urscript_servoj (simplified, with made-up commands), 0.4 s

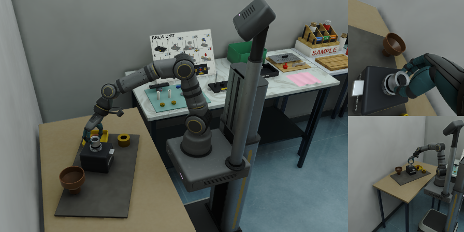R joints 43 11 27 106 29 38 -58, 508 -64 163, 0 0 -100, 93 37 0, 32, tips 13 16 104, 21 61 106, 5 60 105. Torso joints 509. Base. Camera 590 1037 1063, -30 -75 -59, -94 35 3
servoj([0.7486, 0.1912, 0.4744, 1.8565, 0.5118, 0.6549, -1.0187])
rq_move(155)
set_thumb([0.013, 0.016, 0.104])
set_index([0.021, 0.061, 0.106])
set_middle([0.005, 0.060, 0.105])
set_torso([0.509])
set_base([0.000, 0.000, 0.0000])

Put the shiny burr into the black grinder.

servoj([0.7468, 0.2067, 0.4756, 1.8651, 0.5151, 0.6333, -1.0300])
rq_move(200)
set_thumb([0.015, 0.040, 0.097])
set_index([0.019, 0.047, 0.102])
set_middle([0.005, 0.049, 0.101])
set_base([0.000, 0.000, -0.0002])
